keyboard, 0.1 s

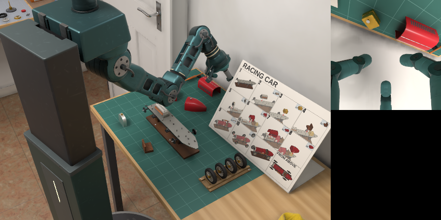R 232 856 1322, 32 83 46, -54 -24 81, 52, tips 0 -35 153, 29 17 153, -29 17 152. Base. Camera 997, -1 62 78, 100 2 0

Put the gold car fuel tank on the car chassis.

> d3 f6 s1 k7 q5 j1
